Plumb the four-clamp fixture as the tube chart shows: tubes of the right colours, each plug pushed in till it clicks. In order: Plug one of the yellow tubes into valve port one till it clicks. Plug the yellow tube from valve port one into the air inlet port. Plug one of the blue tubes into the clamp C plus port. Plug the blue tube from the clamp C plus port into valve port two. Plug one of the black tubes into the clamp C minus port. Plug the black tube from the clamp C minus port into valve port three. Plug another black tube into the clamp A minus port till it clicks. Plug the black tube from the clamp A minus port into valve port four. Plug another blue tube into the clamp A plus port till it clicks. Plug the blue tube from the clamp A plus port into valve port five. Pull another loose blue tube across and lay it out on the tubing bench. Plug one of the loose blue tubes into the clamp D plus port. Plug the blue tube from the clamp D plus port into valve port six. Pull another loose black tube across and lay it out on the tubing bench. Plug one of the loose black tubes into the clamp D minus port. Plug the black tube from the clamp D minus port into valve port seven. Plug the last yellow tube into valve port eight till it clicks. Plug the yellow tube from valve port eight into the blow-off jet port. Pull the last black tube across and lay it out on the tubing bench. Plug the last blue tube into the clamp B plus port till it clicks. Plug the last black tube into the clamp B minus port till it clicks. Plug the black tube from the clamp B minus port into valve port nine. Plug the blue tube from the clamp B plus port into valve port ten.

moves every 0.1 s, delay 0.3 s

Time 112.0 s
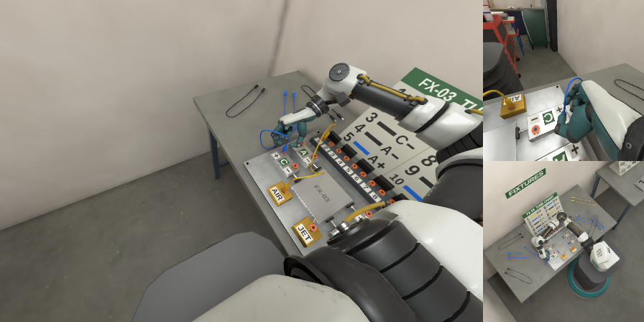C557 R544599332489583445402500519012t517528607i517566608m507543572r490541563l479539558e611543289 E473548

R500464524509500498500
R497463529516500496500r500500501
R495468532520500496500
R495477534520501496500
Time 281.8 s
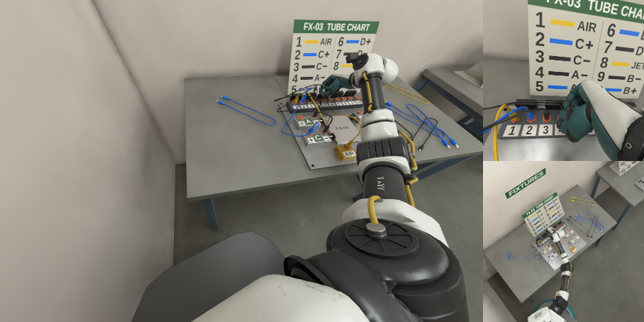C557 R595599409454588508515499599000t518538605i520552608m506543573r490540565l479539559e593571304 E473548

R499510498499500500500m500500497r500500497l501501498
R499510498m500500497l500500498
R499510498m500500497r500500497l500500498
R499511498m500500497l500500498
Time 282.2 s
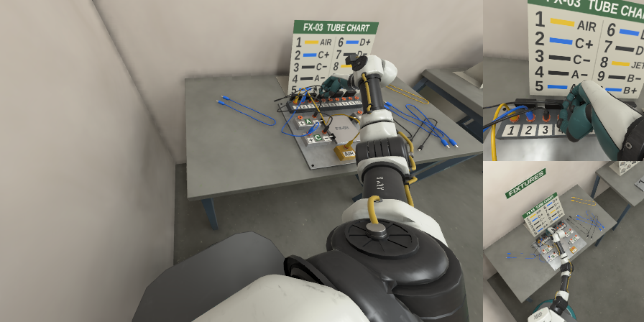C557 R595600410454588508516499599000t518539605i519552607m506543570r490540562l479540556e592572305 E473548

Rm500500497r500501497l500501498
Rl500501498
Rm500501498
Rr499501499
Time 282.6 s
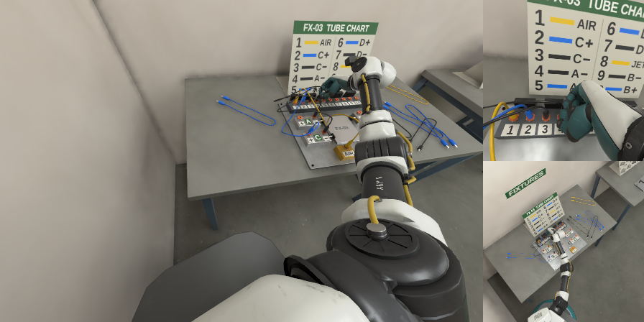C557 R596600410454588509516499599000t518538604i519552607m507543566r490540559l479541553e592572306 E473548

Rm500501499
R498510498t503520488
R498504498499500500500t502514492i503486490m500500502r500500501l500500501
R498498498500500500500t500502499i500500498m500500506r500499504
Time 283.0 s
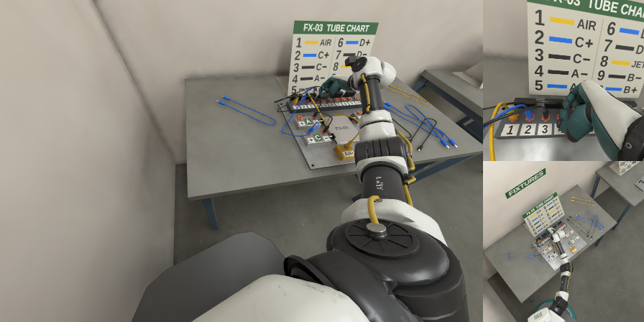C557 R596600410454588509516499599000t518538604i519552607m507544563r490542556l478542551e592572306 E473548

R499496498t500492502i499511501m500499509r500499508l500499505
Rt500490503i498514501m500499504r500499507
R499496497t499488504i498513502m500499504l500499503
R499495497t500494501i499505500m500500504r500500502l500500502
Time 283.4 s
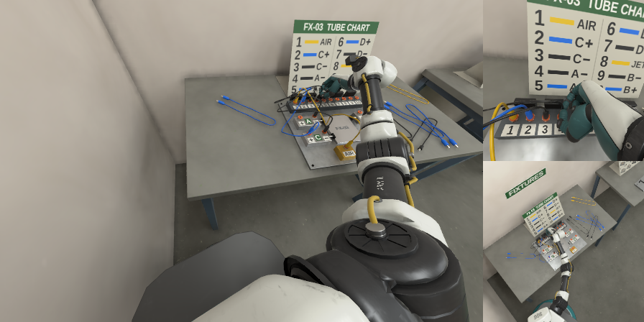C557 R595600410454588509516499599000t518538604i519553606m507544567r490541559l478542552e592572304 E473548

R505487496t500499500r500500502
R511477495500499500500i500499500l500500502
R509465496502493496500
R499460498505486492500t500501499
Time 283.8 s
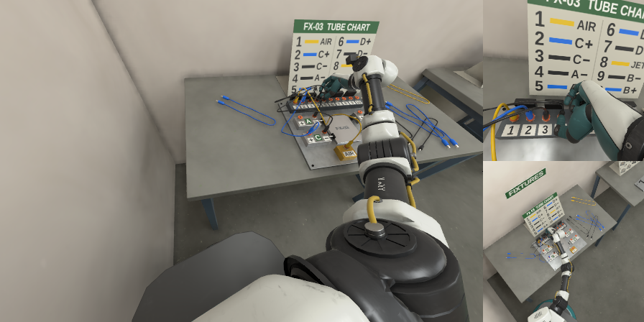C557 R595599409454588508516499599013t517527607i517566608m507543573r490540565l478540557e593571304 E473548

R487463500507480488500l501499501
R480470501509476486500
R476478503510474485500
R476487503511475485500
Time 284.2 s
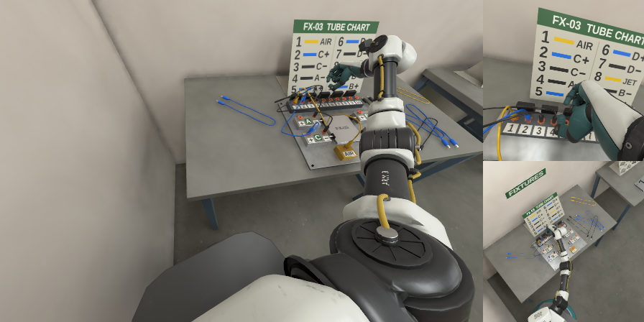C557 R597584409461592506498492600011t518529606i517566608m507543574r490540566l478540559e589564309 E473548

R474493504511475486500
R474496504512475486500
R473497504513475487500
R473498504513476487500
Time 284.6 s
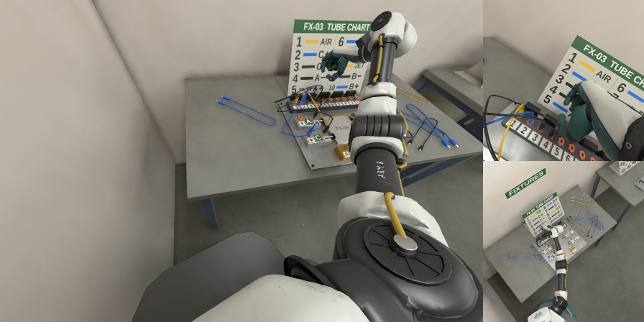C557 R589579411477597509465483592010t518529606i517566608m507543574r490540566l479539559e584562314 E473548

R472497504514476487500
R473497505515476487500
R474499505515476487500
R474500505515477488500
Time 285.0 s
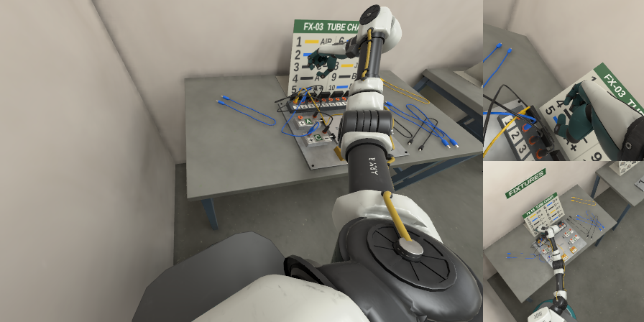C557 R578578415492597522429478567010t518529606i517566608m507543574r490540566l479539559e576562318 E473548

R475503504515479489500
R478506503515481490500
R483508502512484492500
R487508502509487494500
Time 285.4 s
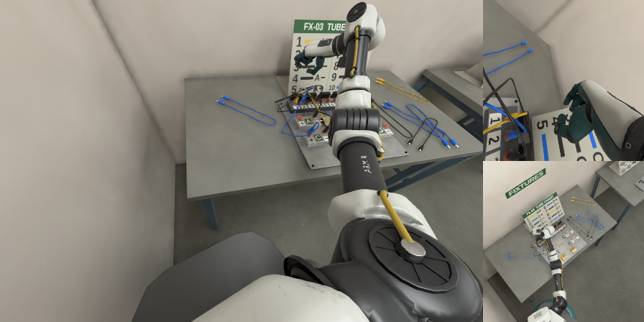C557 R569579418498592539410481540010t518529606i517566608m507543574r490540566l479539559e573562320 E473548

R492505500505493497500
hold
hold
hold
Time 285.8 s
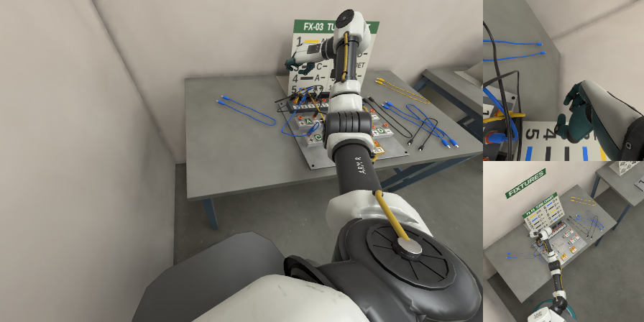C557 R562582420498585552402487517010t518529606i517566608m507544574r490540566l479539559e570566320 E473548

hold
hold
B498498502
R499498498 B496495506
B495491509
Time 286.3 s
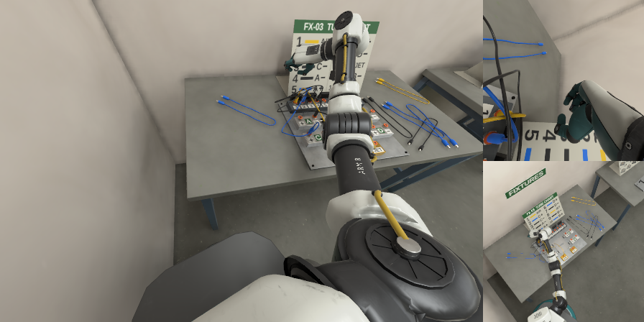C557 R562582420498585553402487517010t518529606i517566608m507544574r490540566l479539559e570566320 E473548

B493488512
B491486515
B489484518
B488481521
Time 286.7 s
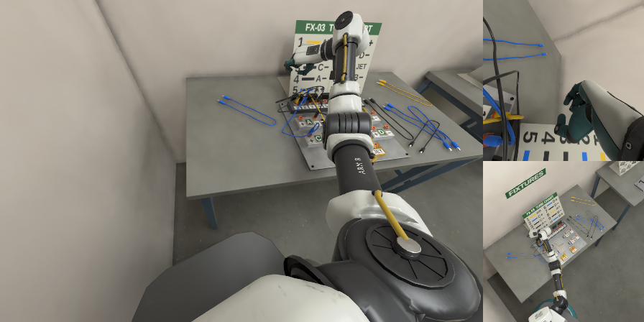C557 R563582420498585553402487517010t518529606i517566608m507544574r490540566l479539559e571566320 E473548

B486478524
B484475526
B483473528
B481470531
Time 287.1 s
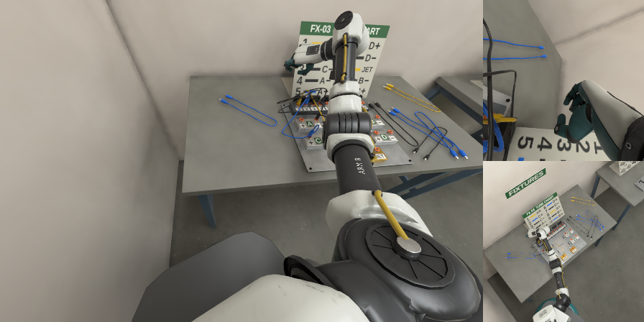C557 R562582420498585553402487517010t518529606i517566608m507543574r490540566l479539559e570566319 E473548

B480468534
B479466536
B478465538
B477463539
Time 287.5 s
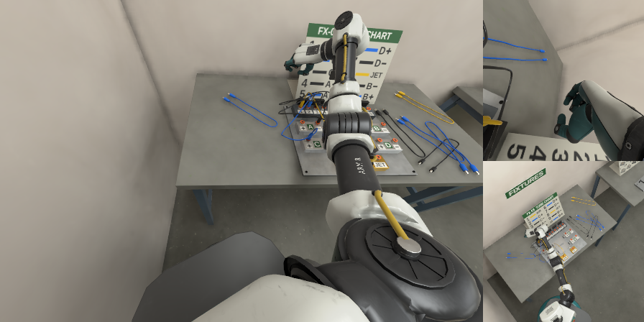C557 R562582420498585553402487517010t518529606i517566608m507543574r490540566l479539559e570566319 E473548

B477461540
B476460542
B475459544
B474458545
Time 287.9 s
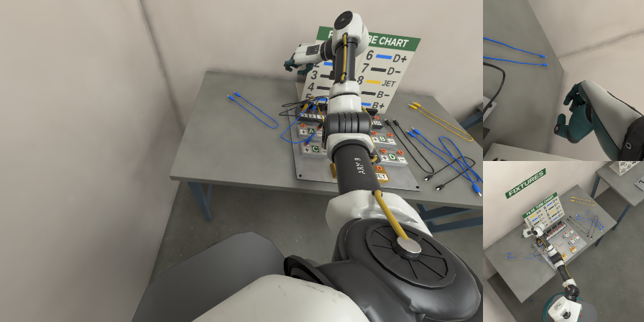C557 R562582421498585553402487517010t518529606i517566608m507543574r490540566l479539559e570566320 E473548

B474457545
B474457545
B473457546
B473457546
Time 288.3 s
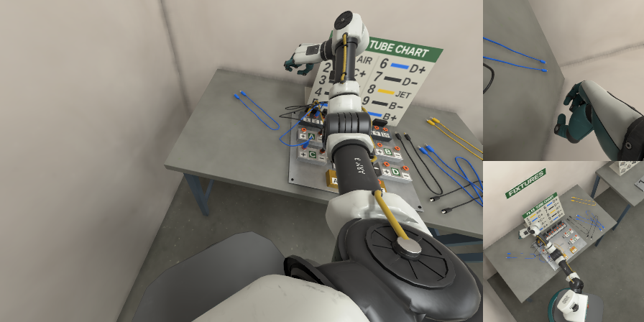C557 R562582420498585553402487517010t518529606i517566608m507544574r490540566l479539559e569566319 E473548

B474457545
B474457545
B474457545
R499498498 B474457545
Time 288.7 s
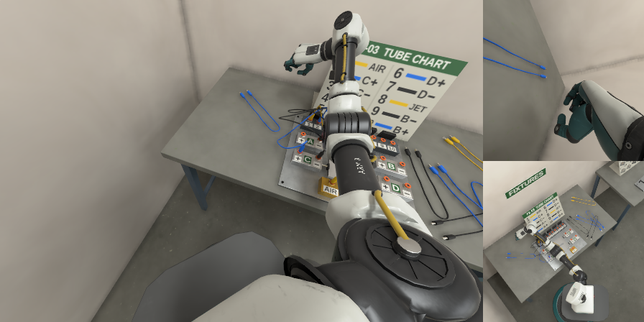C557 R562582421498585553402487517010t518529606i517566608m507543574r490540566l479539559e570566320 E473548

B475458544
B475460543
B476461541
B477463539
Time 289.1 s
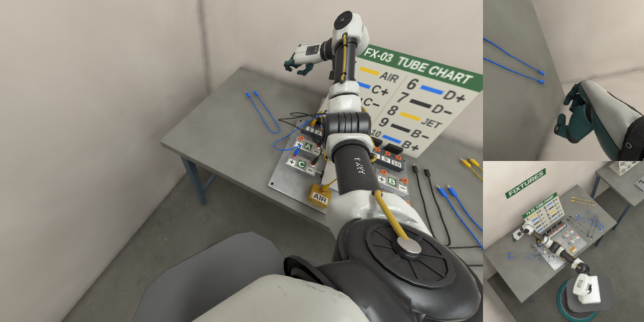C557 R562583421498585553402487517010t518529606i517566608m507543574r490540566l479539559e570566320 E473548

B478464538
B479466536
B481469533
B482471531
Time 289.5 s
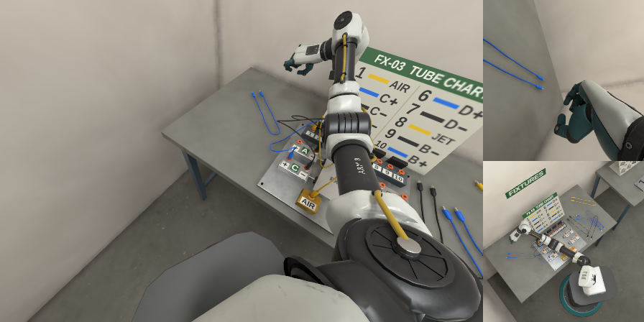C557 R562583420498585553402487517010t518529606i517566608m507544574r490540566l479539559e569566319 E473548

B483473529
B484476526
B486478524
B488480521
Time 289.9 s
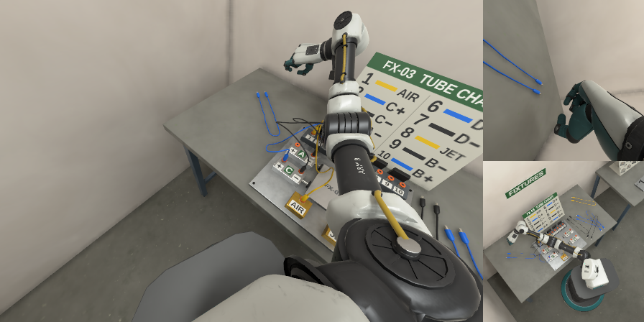C557 R562583420498585553402487517010t518529606i517566608m507543574r490540566l479539559e569566319 E473548

B489483518
B491486515
B493489512
B495492509
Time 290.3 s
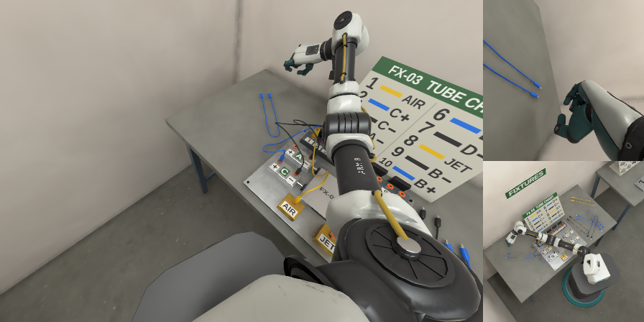C557 R562583420498585552402487517010t518529606i517566608m507544574r490540566l479539559e570566320 E473548

B496495505
B498498502
hold
hold
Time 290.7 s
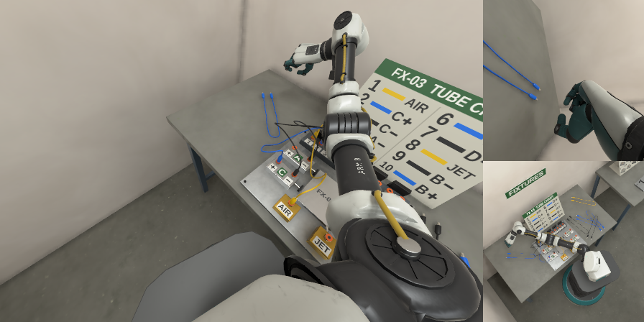C557 R562583420498585553402487517010t518529606i517566608m507544574r490540566l479539559e570566320 E473548

hold
hold
hold
hold
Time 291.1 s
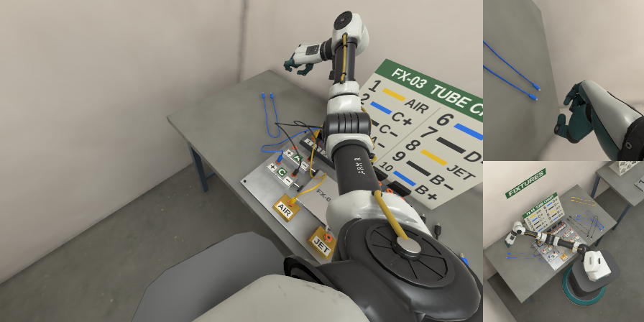C557 R562583420498585553402487517010t518529606i517566608m507543574r490540566l479539559e570566320 E473548

hold
R494505499503496498500
R487513501507491496500
R480526504511486494500
R476534506514483493500
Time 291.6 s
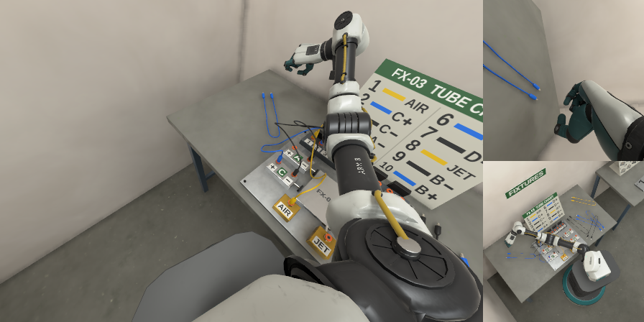C557 R562583420498585553402487516010t518529606i517566608m507543574r490540566l479539559e570566320 E473548

R475536506513484493500
R478533506512486494500
R483526504507491496500
R488519502503496499500
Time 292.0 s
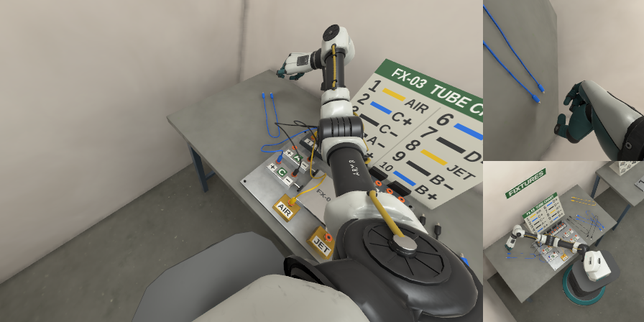C557 R554594424493576565400495495010t518529606i517566608m507544574r490540566l479539559e566571320 E473548

R493510500
R496505498
R499500498
hold
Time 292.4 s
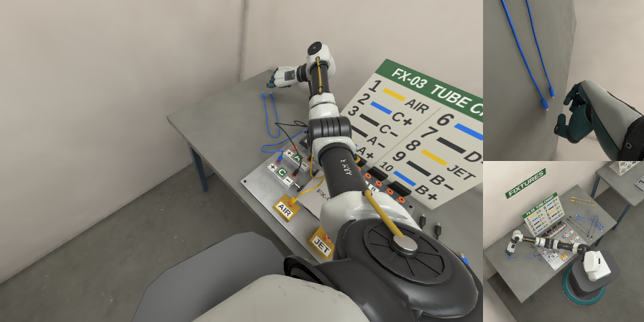C557 R548605426488571570401500484010t518529606i517566608m507543574r490540566l479539559e561571321 E473548

hold
R499498497
hold
hold
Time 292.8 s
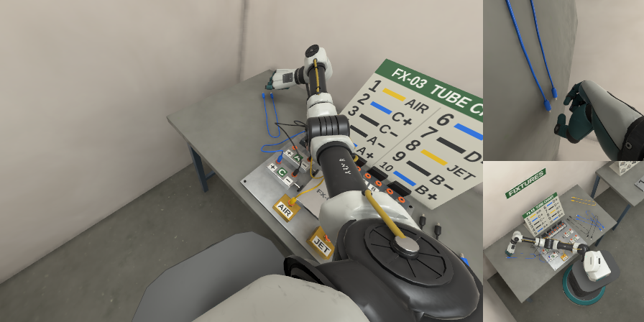C557 R547606427488571570401500484010t518529606i517566608m507543574r490540566l479539559e561570321 E473548

hold
R499504497500503500500
R499511497500505500500
R499516496500507500500
R500514496501506500500
R500513496501504500500
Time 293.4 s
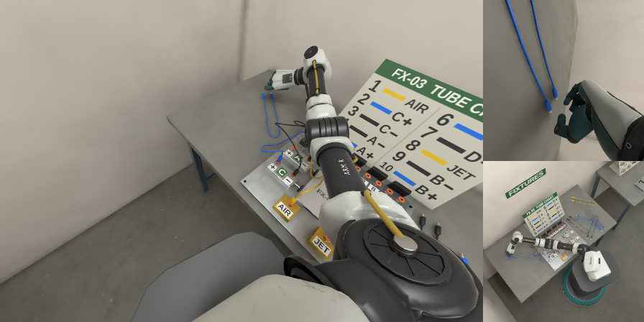C557 R547609427491571570401500487010t518529606i517566608m507543574r490540566l479539559e561574320 E473548

R500510498
R499508498
R499505498t500504500i501495500
R499503498
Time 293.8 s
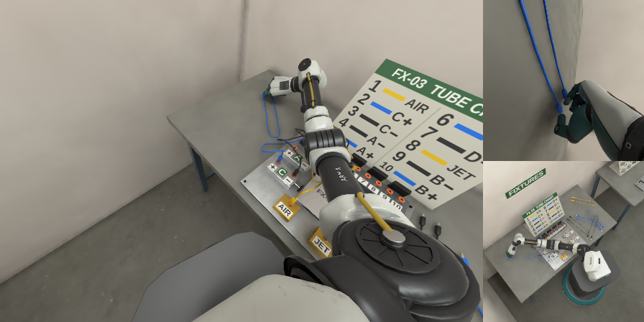C557 R548614426495570571400500493010t518529606i517566608m507543574r490540566l479539559e563579317 E473548

R499501498i501495500
Rt500502500i500495500
Rt500502500i500495500
Ri501495500
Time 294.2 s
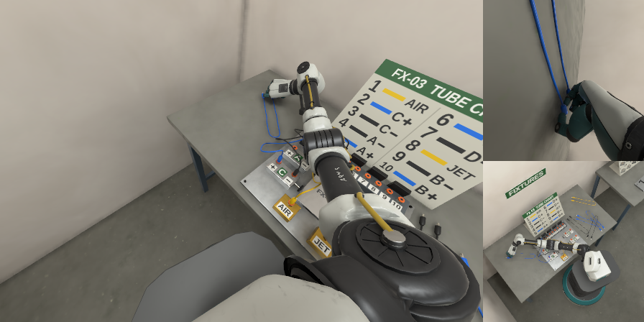C557 R547617427495570571400499493005t518532606i518561608m507543574r490540566l479539559e562579318 E473548

Rt500499500i500499500
R501498498t501504498i501495497m500500498r500500499l500500499
R501495497t501510494i502490493m500500497r500500497l500500497
R501490497t502515492i503486491m500500497l501500497
